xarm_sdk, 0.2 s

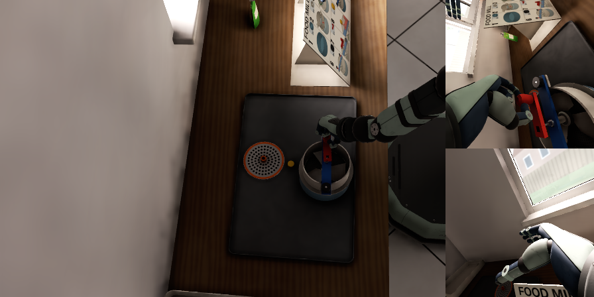R 554 -107 1154, 14 97 -20, 99 -12 8, 81, tips 13 -10 103, 18 89 104, 3 90 105, -11 90 102. L 481 239 965, 31 22 -92, -57 82 1, 9, tips 15 -24 91, 15 -52 92, 6 -38 53, -8 -36 47. Base. Camera 494 952 2463, 16 -40 -90, -99 -11 -13
right.set_servo_cartesian([553.7, -107.2, 1154.3, 157.3, -77.4, 105.3])
right.set_gripper_position(850)
right.move_thumb(12.5, -10.3, 103.3)
right.move_index(17.8, 89.0, 104.3)
right.move_middle(3.3, 89.6, 105.3)
right.move_ring(-10.6, 89.9, 102.2)
left.set_servo_cartesian([480.5, 238.6, 965.2, 179.4, 22.3, -145.6])
left.set_gripper_position(94)
left.move_thumb(14.7, -23.7, 90.7)
left.move_index(14.7, -52.2, 92.0)
left.move_middle(5.7, -38.2, 52.7)
left.move_ring(-8.2, -36.1, 46.9)
base.move(0.0, 0.0, 0.0)

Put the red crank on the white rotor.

right.set_servo_cartesian([553.6, -107.5, 1154.3, 157.2, -77.5, 105.4])
left.set_servo_cartesian([481.3, 236.5, 964.7, 179.2, 23.4, -145.1])
left.set_gripper_position(0)
left.move_thumb(15.3, -34.5, 86.1)
left.move_index(17.7, -40.2, 85.2)
left.move_middle(5.7, -37.7, 53.3)
left.move_ring(-8.2, -36.1, 46.8)
base.move(0.0, 0.2, 0.0)
